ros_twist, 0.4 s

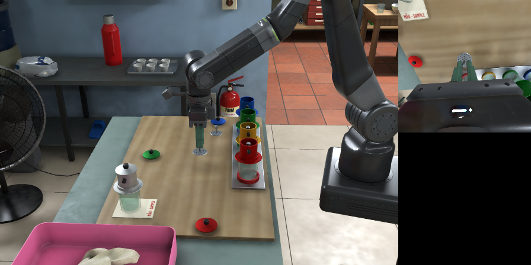R 515 174 142, 0 0 -100, 25 -97 0, 11. Base. Camera 151 1195 748, 30 -83 -47, -95 -33 -2

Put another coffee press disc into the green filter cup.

twist: {linear: {x: -0.071, y: -0.194, z: 0.096}, angular: {x: 0.00, y: 0.00, z: 0.00}}
gripper: {position: 0.000}
cmd_vel: {linear: {x: 0.000, y: 0.000}, angular: {z: 0.000}}
